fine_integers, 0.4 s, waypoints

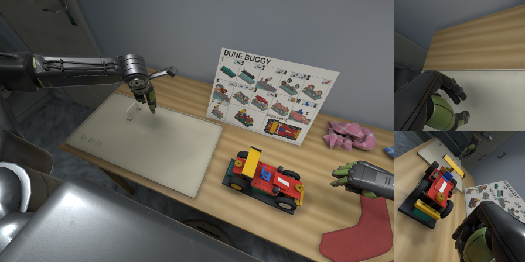R 403 -299 111, 22 22 -95, 17 95 26, 0, tips 21 44 80, 17 48 125, 6 43 75, -10 40 66, -22 39 60. L 444 357 139, -16 -11 -98, -77 -61 20, 18, tips 15 -30 124, 24 -63 126, 7 -64 125, -10 -40 66, -22 -39 60. Base. Head 22 55. Camera 88 27 625, 53 22 -82, 38 -93 0
40291,-29868,11052,2989,29086,3655,0,2085,4429,8038,1742,4794,12458,569,4310,7461,-979,4025,6623,-2240,3895,5960,44398,35670,13900,26709,-12905,-1427,1841,1461,-3006,12433,2361,-6339,12582,652,-6355,12536,-998,-4020,6617,-2152,-3934,5978,0,0,0,3884,9547

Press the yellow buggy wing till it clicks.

38603,-17315,14117,36,30571,5500,0,2091,4375,7974,1741,4804,12462,592,4356,7492,-977,4026,6614,-2239,3896,5952,46043,43628,12955,28738,-6651,-761,1781,1456,-3045,12458,2363,-6332,12583,649,-6357,12569,-999,-4019,6622,-2099,-3929,5968,-6,-9,3,3878,9545
